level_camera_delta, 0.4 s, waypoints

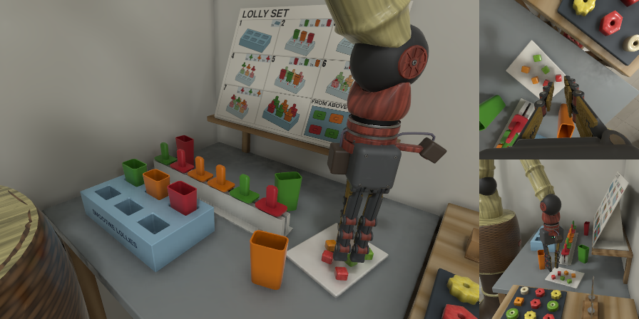R 174 308 357, 0 100 0, -9 0 -100, 24. Camera 394, 0 42 91, 100 -1 0

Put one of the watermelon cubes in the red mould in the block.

R501548501500498499500
